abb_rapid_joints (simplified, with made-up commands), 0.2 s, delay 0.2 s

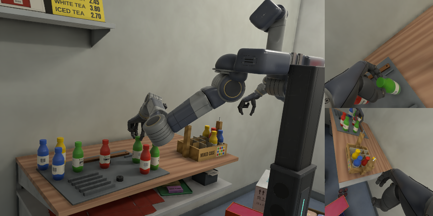R joints 92 63 -59 84 89 -93 -54, 390 -481 249, 0 0 -100, 78 63 0, 38, tips 15 21 124, 24 73 125, 7 73 125, -9 40 66, -21 39 60. L joints 54 56 -81 92 35 -68 35, 565 236 147, 0 0 -100, -100 0 0, 30, tips 15 -24 124, 24 -68 126, 7 -68 126, -10 -40 66, -21 -39 60. Torso joints 700. Base. Camera -504 1070 564, 72 -67 -19, -67 -74 8
T_ROB_R: MoveAbsJ [92.2,63.3,-59.3,83.7,89.4,-93.4,-54.1], v10, fine, tool0;
T_ROB_R: g_MoveTo 37.8;
T_ROB_R: Set_thumb [15.0,20.6,124.3];
T_ROB_R: Set_index [23.6,73.4,125.2];
T_ROB_R: Set_middle [6.7,73.4,124.9];
T_ROB_R: Set_ring [-9.5,40.1,66.1];
T_ROB_R: Set_little [-21.3,39.3,59.6];
T_ROB_L: MoveAbsJ [54.2,55.6,-80.5,91.8,35.1,-67.7,34.5], v10, fine, tool0;
T_ROB_L: g_MoveTo 29.7;
T_ROB_L: Set_thumb [14.8,-23.6,124.2];
T_ROB_L: Set_index [23.7,-68.1,125.8];
T_ROB_L: Set_middle [6.6,-68.5,125.7];
T_ROB_L: Set_ring [-9.8,-40.5,65.7];
T_ROB_L: Set_little [-21.1,-38.7,59.8];
Set_torso [700.0];
Set_base [0.0,0.0,0.0];

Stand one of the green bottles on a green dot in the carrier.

T_ROB_R: g_MoveTo 37.9;
T_ROB_R: Set_thumb [15.2,20.4,124.4];
T_ROB_R: Set_index [23.7,72.8,125.3];
T_ROB_R: Set_middle [6.7,72.6,125.1];
T_ROB_R: Set_ring [-9.5,40.1,65.4];
T_ROB_R: Set_little [-20.9,39.3,58.9];
T_ROB_L: MoveAbsJ [54.4,54.7,-81.0,91.2,34.3,-66.7,34.4], v20, fine, tool0;
T_ROB_L: g_MoveTo 9.6;
T_ROB_L: Set_thumb [14.8,-26.0,124.3];
T_ROB_L: Set_index [23.8,-62.6,124.9];
T_ROB_L: Set_middle [6.6,-60.5,124.7];
T_ROB_L: Set_ring [-9.6,-40.4,64.8];
T_ROB_L: Set_little [-20.9,-38.6,59.9];
